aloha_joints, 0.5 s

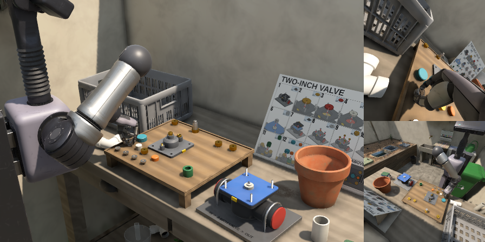R joints 128 -6 65 120 82 72 -46, 351 119 75, 0 0 -100, 98 -18 0, 8, tips 13 24 104, 13 54 105, 5 38 54, -8 35 48. Torso joints 776. Base. Camera -179 -1133 768, 47 78 -42, 85 -53 -4
[2.235, -0.096, 1.133, 2.087, 1.435, 1.264, -0.804, 0.10, 0.013, 0.024, 0.104, 0.013, 0.054, 0.105, 0.005, 0.038, 0.054, -0.008, 0.035, 0.048, 0.776, 0.000, 0.000, 0.000]

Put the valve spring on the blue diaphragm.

[2.309, -0.018, 1.223, 2.086, 1.542, 1.311, -0.915, 0.00, 0.015, 0.034, 0.101, 0.014, 0.044, 0.103, 0.005, 0.038, 0.053, -0.008, 0.036, 0.047, 0.776, 0.000, 0.000, 0.001]
